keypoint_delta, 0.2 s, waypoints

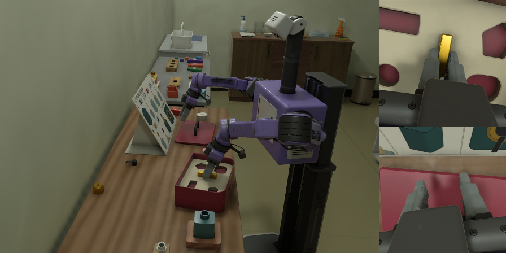R -16 745 1826, -39 92 -4, -10 0 100, 48. L 89 756 1282, -34 94 9, 25 0 97, 14. Base. Camera 1617, 1 40 92, 100 -3 0

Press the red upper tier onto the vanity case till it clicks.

R498501500501500500501500500 L499515500498499486505500514 B500500500
